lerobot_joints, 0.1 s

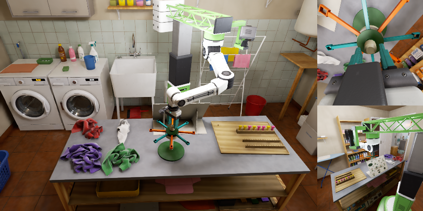R joints 19 83 97 76 -85 -82 159, 609 -475 246, 0 0 -100, 96 28 0, 46. Torso joints 586. Base. Camera 1477 -1005 1074, -74 37 -56, 44 90 0
{"j1.pos": 18.8, "j2.pos": 83.4, "j3.pos": 96.7, "j4.pos": 75.7, "j5.pos": -85.3, "j6.pos": -82.0, "j7.pos": 158.6, "grip.pos": 49, "t1.pos": 586.5, "forward.pos": 0.0, "left.pos": 0.0, "turn_left.pos": 0.0}

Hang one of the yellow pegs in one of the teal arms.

{"j1.pos": 16.7, "j2.pos": 85.1, "j3.pos": 96.8, "j4.pos": 79.0, "j5.pos": -86.5, "j6.pos": -82.7, "j7.pos": 155.4, "grip.pos": 27, "t1.pos": 586.3, "forward.pos": 0.0, "left.pos": 0.0, "turn_left.pos": 0.0}
